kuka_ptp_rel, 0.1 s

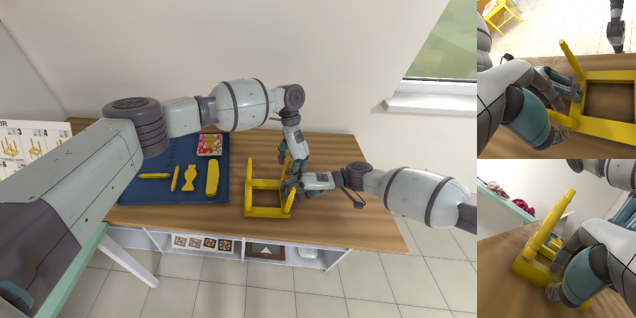R joints 80 52 -91 84 -20 52 69, 631 -142 34, -1 57 -82, -5 82 57, 19, tips 21 38 153, 30 77 154, 6 78 154. L joints 98 11 -89 69 106 -81 -85, 704 -118 128, 13 11 -99, 75 64 17, 27, tips 22 -35 153, 33 -81 155, 10 -84 155. Torso joints 497. Base. Head 6 46. Camera 183 9 685, 69 7 -72, 10 -99 0

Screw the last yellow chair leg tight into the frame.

R: GRIP(15.9)
L: PTP_REL {A1 0.16, A2 0.10, A3 0.16, A4 0.06, A5 0.09, A6 -0.23, A7 0.03}
L: SET_middle({middle_x 0.1, middle_y 1.1, middle_z 0.2})
